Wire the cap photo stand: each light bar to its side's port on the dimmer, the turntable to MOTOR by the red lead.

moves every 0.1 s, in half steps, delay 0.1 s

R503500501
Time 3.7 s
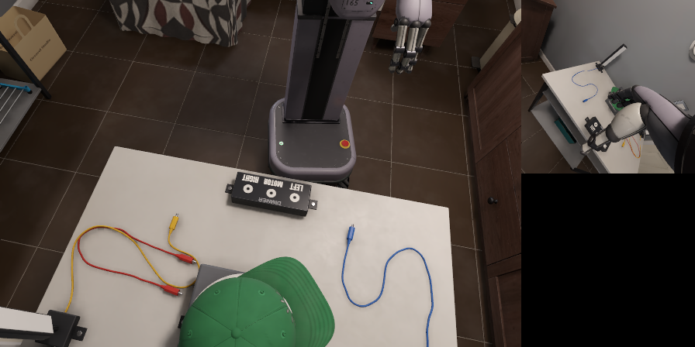C563 R562601366500600500500500400081t513490603i518589604m503590605r489590602e498562431

B503498501
B510492505
B520484510
B530476515
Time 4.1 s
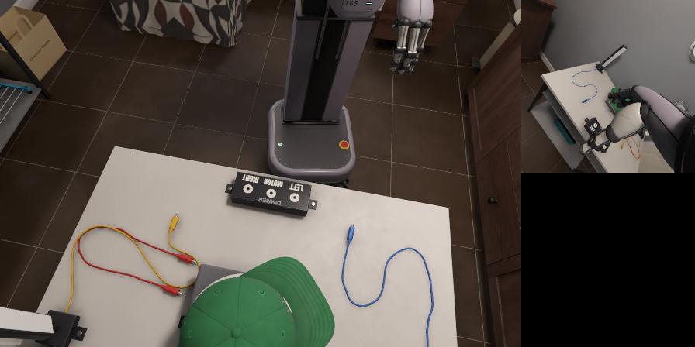C563 R561600364500600500501500400081t513490603i518589604m503590605r489590602e495562426

B539470519
B546465522
B551461525
B554459527
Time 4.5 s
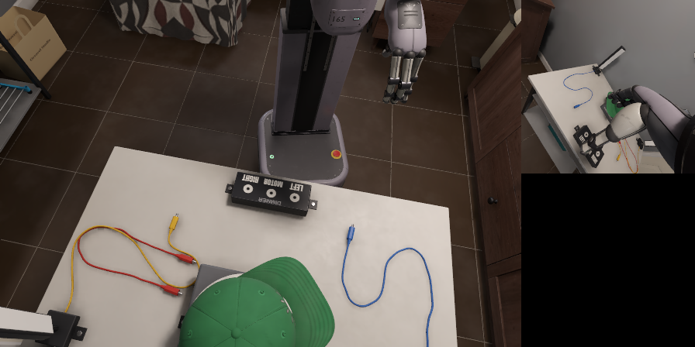C563 R554601345500600500507500400081t513490603i518589604m503590605r489590602e485562404

B555458527
B554459526
B550462525
B545466522
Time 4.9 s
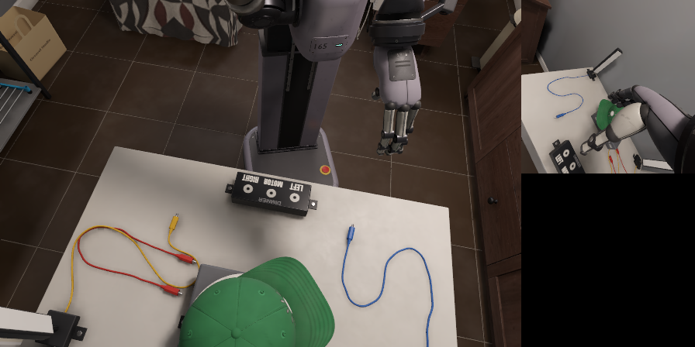C563 R547601322500600500515500401081t513490603i518589604m503590605r489590602e475562376

B537472519
B529478514
R503496506 B518485510
B508493504
